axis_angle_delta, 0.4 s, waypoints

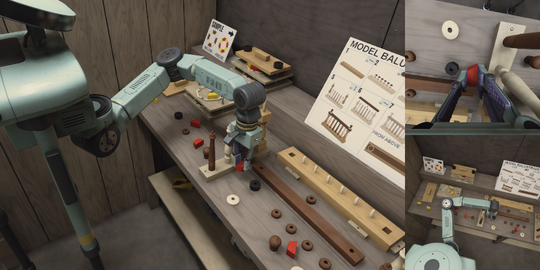R 611 -242 72, 0 -1 -100, -15 99 -1, 20. Base. Camera 113 -821 763, 41 68 -61, 86 -51 0

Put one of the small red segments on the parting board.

position: 1.4 2.8 14.0; rotation: 0.03 -0.01 1.00 8.6; gripper: 0.0
base: 0.0 0.0 0.0
